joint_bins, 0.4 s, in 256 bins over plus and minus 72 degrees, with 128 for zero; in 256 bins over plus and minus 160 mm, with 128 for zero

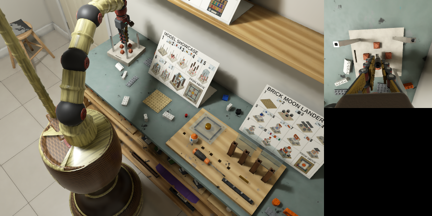R joints -41 44 16 59 0 61 -66, 606 492 115, 0 -1 -100, 96 29 -1, 16. Torso joints 216. Base. Camera -52 -788 1298, 35 47 -81, 79 -61 -1

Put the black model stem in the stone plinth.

127 129 129 128 128 126 129 15 128 128 128 128
